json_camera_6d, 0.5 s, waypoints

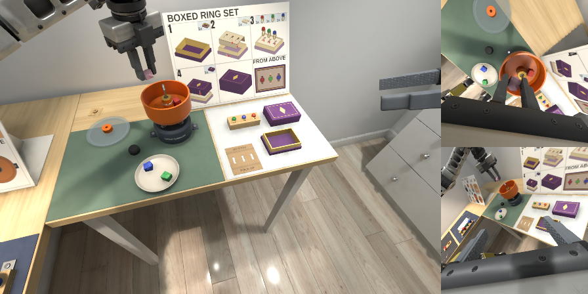R 269 -88 322, -80 -1 60, 54 -44 71, 110. L -180 -182 488, -4 60 80, 63 -60 49, 24. Base. Camera 488, 0 -62 -78
{"right": {"position": [0.269, -0.088, 0.322], "rotation": [-0.255, -0.897, -0.361, 0.544, -0.442, 0.713], "gripper": 0.110}, "left": {"position": [-0.180, -0.182, 0.488], "rotation": [-0.775, -0.524, 0.354, 0.631, -0.605, 0.486], "gripper": 0.024}, "base": [0.000, 0.000, 0.000]}

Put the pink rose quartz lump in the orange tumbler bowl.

{"right": {"position": [0.270, -0.088, 0.322], "rotation": [-0.255, -0.897, -0.361, 0.544, -0.441, 0.714], "gripper": 0.110}, "left": {"position": [-0.185, -0.162, 0.561], "rotation": [-0.848, -0.413, 0.334, 0.531, -0.664, 0.526], "gripper": 0.000}, "base": [0.000, 0.000, 0.000]}
